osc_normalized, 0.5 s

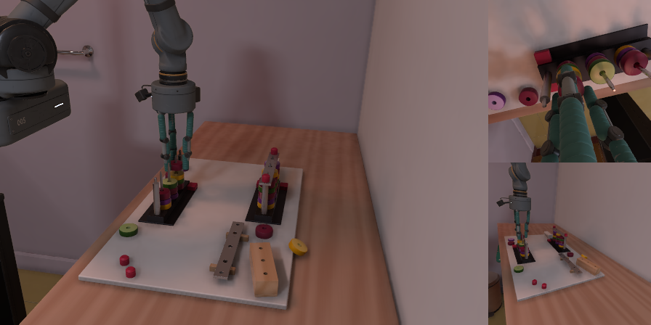R 401 184 99, 0 1 -100, 49 -87 -1, 34. Base. Camera 722 -754 504, -15 91 -38, 98 17 3

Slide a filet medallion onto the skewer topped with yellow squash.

[0.002, 0.000, -0.125, 0.000, 0.000, 0.000, 0.56, 0.000, 0.000, 0.000]
